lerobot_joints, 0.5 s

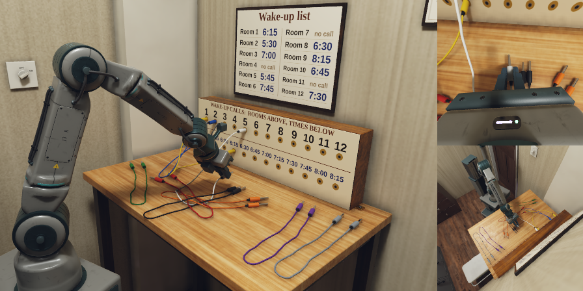R joints 39 12 13 118 41 15 -57, 567 -212 54, 64 -9 -76, -13 -99 1, 13. Torso joints 305. Camera -378 -719 497, 83 47 -31, 49 -87 2
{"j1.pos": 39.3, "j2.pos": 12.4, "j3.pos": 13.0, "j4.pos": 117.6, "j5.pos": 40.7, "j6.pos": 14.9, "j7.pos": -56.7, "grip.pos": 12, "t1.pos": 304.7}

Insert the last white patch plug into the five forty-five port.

{"j1.pos": 25.6, "j2.pos": 2.8, "j3.pos": 8.7, "j4.pos": 125.6, "j5.pos": 17.8, "j6.pos": 11.7, "j7.pos": -22.4, "grip.pos": 0, "t1.pos": 304.7}
